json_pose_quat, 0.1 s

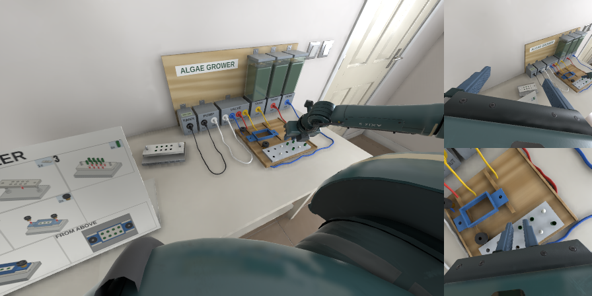R 418 -517 921, 47 -23 -85, -44 -90 0, 21. L 413 173 1360, 82 -46 -35, -56 -79 -26, 110. Base. Head -26 43. Camera 103 -36 1327, 65 -32 -69, -44 -90 0
{"right": {"position": [0.418, -0.517, 0.921], "rotation": [0.061, 0.937, -0.217, 0.266], "gripper": 0.021}, "left": {"position": [0.413, 0.173, 1.360], "rotation": [0.065, 0.757, -0.320, 0.567], "gripper": 0.110}, "base": [0.000, 0.000, 0.000], "head": [-0.457, 0.759]}

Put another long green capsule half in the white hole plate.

{"right": {"position": [0.418, -0.517, 0.917], "rotation": [0.062, 0.937, -0.217, 0.266]}}
